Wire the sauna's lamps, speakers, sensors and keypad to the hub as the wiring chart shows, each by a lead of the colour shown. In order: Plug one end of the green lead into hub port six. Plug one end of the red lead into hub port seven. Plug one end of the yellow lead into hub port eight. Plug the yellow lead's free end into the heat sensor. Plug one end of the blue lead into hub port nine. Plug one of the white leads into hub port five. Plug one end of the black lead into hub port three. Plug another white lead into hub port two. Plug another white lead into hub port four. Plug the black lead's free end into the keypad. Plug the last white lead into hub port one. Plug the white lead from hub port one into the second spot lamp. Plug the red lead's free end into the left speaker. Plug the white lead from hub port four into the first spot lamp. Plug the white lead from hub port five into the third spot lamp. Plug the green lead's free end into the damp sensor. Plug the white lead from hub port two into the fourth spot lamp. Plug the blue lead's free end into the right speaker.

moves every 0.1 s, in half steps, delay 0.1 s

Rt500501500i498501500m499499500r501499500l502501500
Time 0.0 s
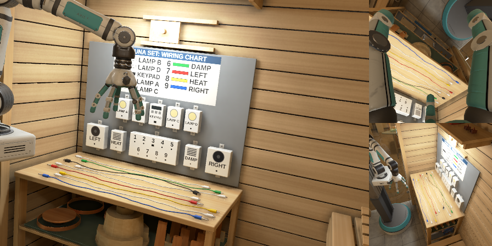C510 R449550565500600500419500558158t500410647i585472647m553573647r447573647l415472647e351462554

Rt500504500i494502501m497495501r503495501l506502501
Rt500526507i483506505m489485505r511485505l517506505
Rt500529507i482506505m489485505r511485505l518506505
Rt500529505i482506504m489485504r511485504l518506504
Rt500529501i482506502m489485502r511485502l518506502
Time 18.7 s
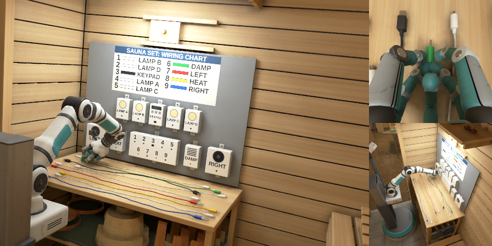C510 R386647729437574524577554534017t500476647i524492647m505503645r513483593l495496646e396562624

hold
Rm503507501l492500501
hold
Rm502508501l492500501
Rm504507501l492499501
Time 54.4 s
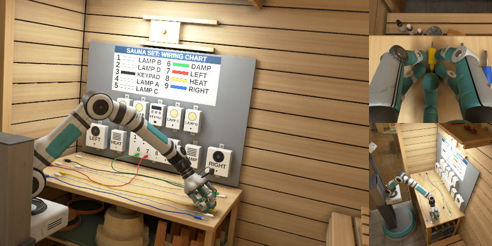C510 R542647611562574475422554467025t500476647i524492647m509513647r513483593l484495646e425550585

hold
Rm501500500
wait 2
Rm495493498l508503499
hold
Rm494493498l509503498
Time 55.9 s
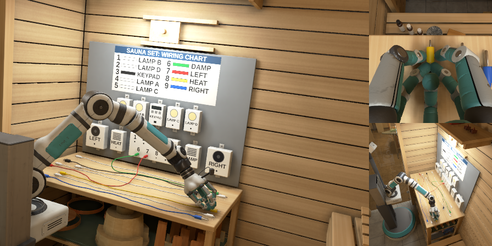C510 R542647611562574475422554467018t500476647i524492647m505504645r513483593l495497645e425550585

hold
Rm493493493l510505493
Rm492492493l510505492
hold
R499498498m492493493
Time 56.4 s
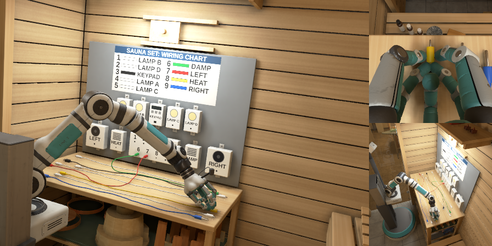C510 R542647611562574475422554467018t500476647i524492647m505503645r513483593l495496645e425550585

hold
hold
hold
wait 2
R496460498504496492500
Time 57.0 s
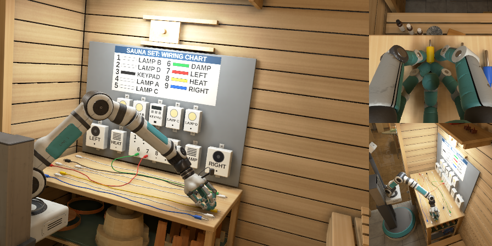C510 R542647611562574475422554467018t500476647i524492647m505503645r513483593l495496645e425550585

R493422501504492483500
R484410503503486479500
R479422510502478480500
R472434516502472480500
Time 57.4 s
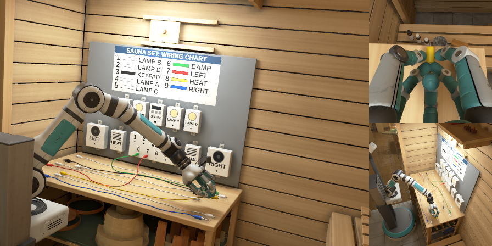C510 R539630613574566485435565461018t500476647i524492647m505503645r513483593l495496645e414541579

R464448525501468483500
R453466534500466487500
R448480541501466492500
R447488542500464494500
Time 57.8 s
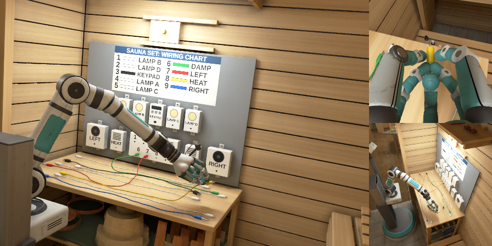C510 R530622621582557505453571447018t500476647i524492647m505503645r513483593l495496645e402535574

R445492544500464497500
R445496547502464499500
R446498548501464502500
R445498547498464504500
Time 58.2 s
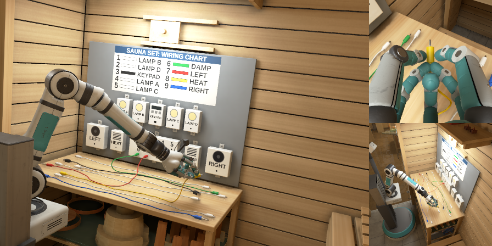C510 R518621632578556527471571436018t500476647i524492647m505503645r513483593l495496645e395532570

R446498548498464504500
R445498552497464505500
R443500553495464507500
R443498556494466505500
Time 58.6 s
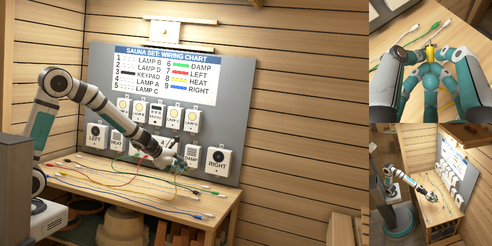C510 R505621644566560545487568428018t500476647i524492647m505503645r513483593l495496645e391531568

R441500558492466506500
R438500563491466508500
R436500567488466508500
R434500571488466505500
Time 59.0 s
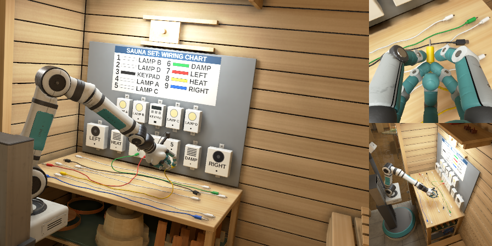C510 R489622661548568556505561421018t500476647i524492647m505503645r513483593l495496645e389531569

R433502575488468505500
R435506578490470503500
R439508580493472504500
R446512585493474504500
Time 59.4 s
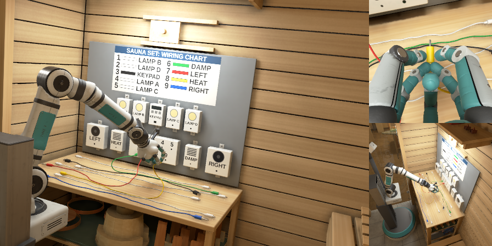C510 R476624676535573559520556420018t500476647i524492647m505503645r513483593l495496645e391532574

R456516590494478502500
R472522594497482500500
R487522593500486500500
R500518571503490500500
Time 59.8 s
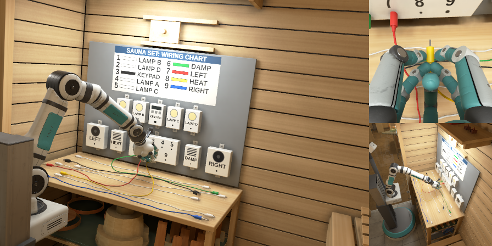C510 R469629697526575561531553421018t500476647i524492647m505503645r513483593l495496645e397537586

R508510543
R507502518
hold
R502496499
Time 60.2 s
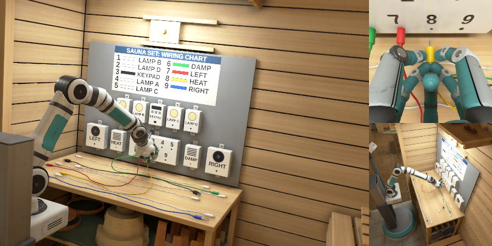C510 R470630703525574562532554422018t500476647i524492647m505503645r513483593l495496645e399539591

hold
R503498500
R508496509
R513492518
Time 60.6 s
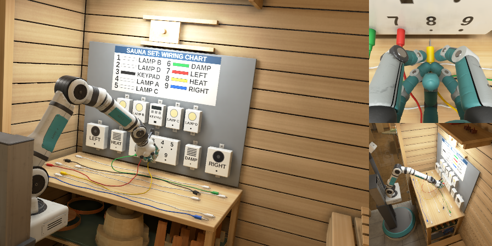C510 R471630704525574562532554422018t500476647i524492647m505503645r513483593l495496645e400540591

R511494517
R506498510
R502496506
R501498504
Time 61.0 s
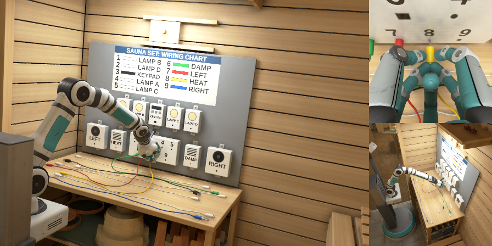C510 R473629707525574562532554422018t500476647i524492647m505503645r513483593l495496645e401541594

R503496503
R503496503
hold
hold
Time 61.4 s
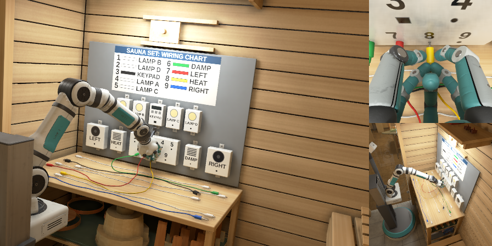C510 R473629708525574562532554422018t500476647i524492647m505504645r513483593l495497645e402541594

R500494503
R501492504502500499500
R501494504509500495500
R501496504518500493500
